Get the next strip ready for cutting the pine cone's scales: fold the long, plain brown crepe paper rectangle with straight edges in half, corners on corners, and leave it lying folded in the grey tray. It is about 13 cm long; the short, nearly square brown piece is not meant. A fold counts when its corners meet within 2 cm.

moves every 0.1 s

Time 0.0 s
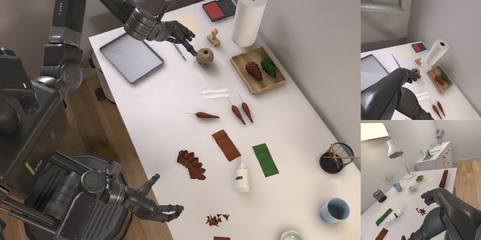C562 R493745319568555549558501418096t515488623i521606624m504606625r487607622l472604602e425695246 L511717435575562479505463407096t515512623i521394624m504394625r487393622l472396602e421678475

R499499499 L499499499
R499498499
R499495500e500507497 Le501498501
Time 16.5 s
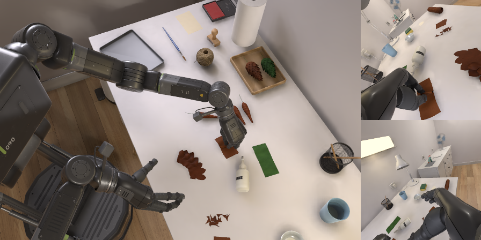C562 R493715319568555549558501418096t515488623i521606624m504606625r487607622l472604602e417689244 L546792379501600499445502583000t515461625i516448626m506456571r490460563l479460557e460742420

Lm500500497r500500497l500500498
L498503501t502481493m500500497r500500497l500500498
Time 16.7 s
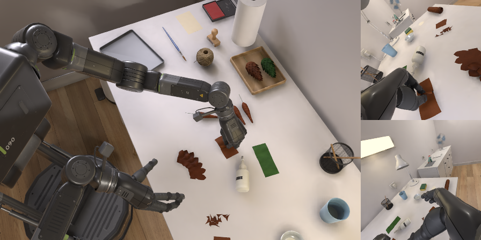C562 R493715319568555549558501418096t515488623i521606624m504606625r487607622l472604602e416689244 L546792379501600499445501583000t515461625i516448626m506456569r490460562l479460556e460742420

L498504501m500500497r500500497l500500498
Lm500500497r500500497l500499498
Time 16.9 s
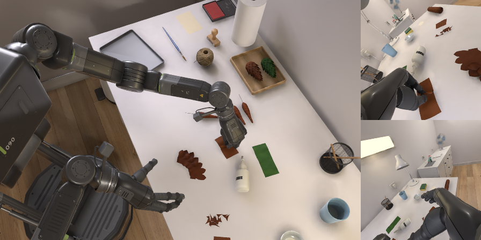C562 R493715319568555549558501418096t515488623i521606624m504606625r487607622l472604602e416689244 L546792379501600499445501583000t515461625i516448626m506456568r490460560l479460555e460742420

Lm500500497l500499498
Lm500500497r500499498l500499498
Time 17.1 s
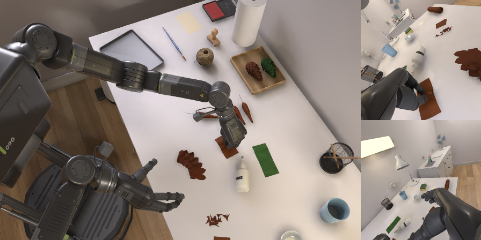C562 R493715319568555549558501418096t515488623i521606624m504606625r487607622l472604602e417689244 L546792379501600499445501583000t515461625i516448626m506456566r490460558l478459553e460742420

Lm500500497r500499498l500499498
Lm500499498
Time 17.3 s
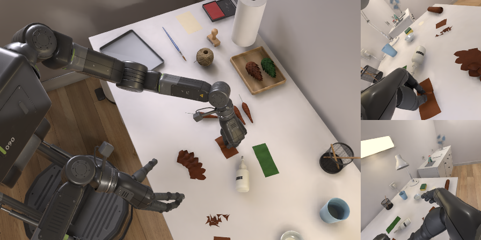C562 R493715319568555549558501418096t515488623i521606624m504606625r487607622l472604602e417689244 L546792379501600499445501583000t515461625i516448626m506456564r490459558l478459552e460742420

Lr499499499l500499499
L499498500500500500500
L498495501r499499499
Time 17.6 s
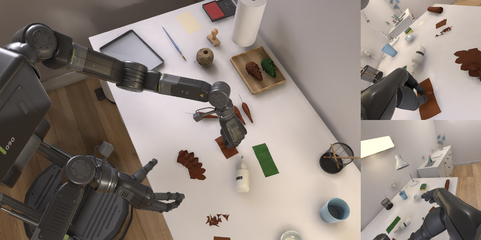C562 R493715319568555549558501418096t515488623i521606624m504606625r487607622l472604602e417690244 L546792379501600499445501583000t515461625i516448626m506455563r490458557l478458551e460742420

L498489501r500498499
L498479501
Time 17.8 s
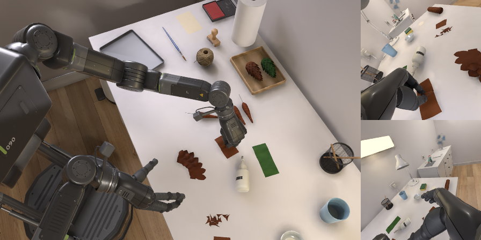C562 R493715319568555549558501418096t515488623i521606624m504606625r487607622l472604602e417690245 L546791379500600499445501583000t515462625i516448626m506455563r490458556l478458551e460742421

L499471500
L499468500
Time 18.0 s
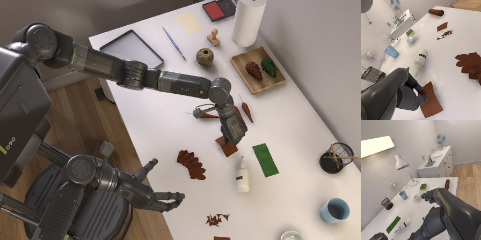C562 R493715319568555549558501418096t515488623i521606624m504606625r487607622l472604602e417689245 L546787379501600499445501583000t515462625i516448626m506455563r490457556l478458551e460741422

L499471499
L499481499
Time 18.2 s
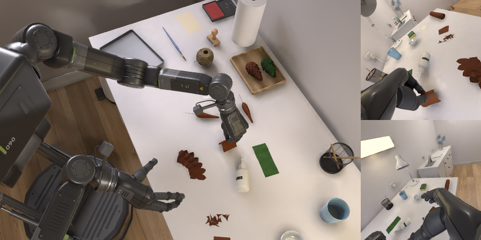C562 R493714319568555549558501418096t515488623i521606624m504606625r487607622l472604602e417689244 L546781379501600499445501583000t515462625i516448626m506455563r490457556l478458551e461740423

hold
hold
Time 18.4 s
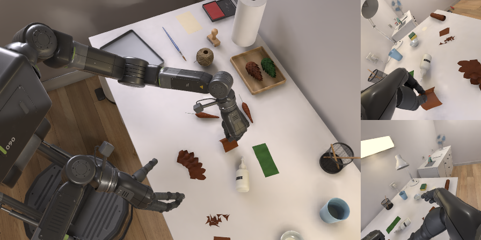C562 R493715319568555549558501418096t515488623i521606624m504606625r487607622l472604602e417689244 L546778379501600499445501583000t515462625i516448626m506455563r490457556l478458551e461740423

hold
hold
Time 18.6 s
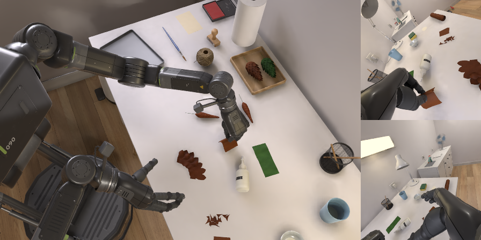C562 R493715319568555549558501418096t515488623i521606624m504606625r487607622l472604602e417689244 L546778379501600499445501583000t515462625i516448626m506455563r490457556l478458551e461740423

hold
L499499500
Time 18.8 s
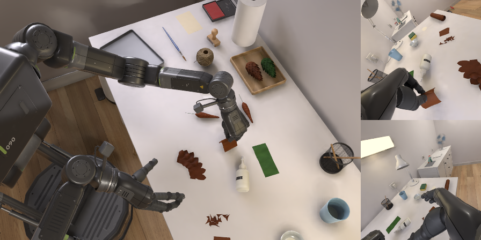C562 R493715319568555549558501418096t515488623i521606624m504606625r487607622l472604602e417689244 L546778379501600499445501583000t515462625i516448626m506455563r490457556l478458551e461740423

hold
hold
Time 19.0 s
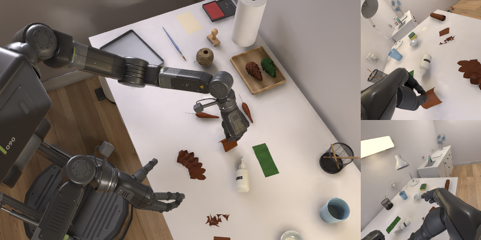C562 R493715319568555549558501418096t515488623i521606624m504606625r487607622l472604602e417689244 L546778379501600499445501583000t515462625i516448626m506455563r490457556l478458551e461740423

L499499500
hold
